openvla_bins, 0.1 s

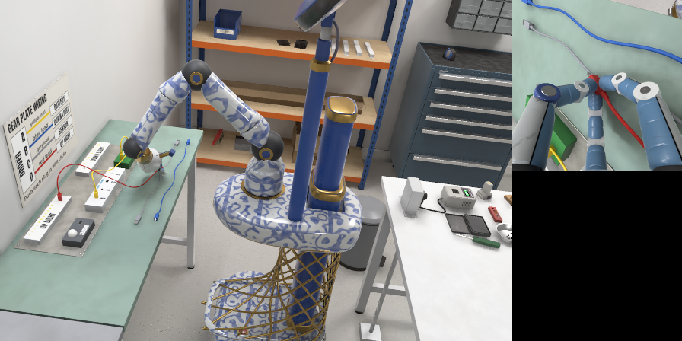R -373 -8 1804, 13 26 96, -26 94 -22, 5, tips 0 -8 144, 12 5 145, -10 4 146. Base. Camera 1895, 9 -83 -55

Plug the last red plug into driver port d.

129 123 125 128 128 128 8 128 128 128 128 128 128 128 128 128 128 128 128
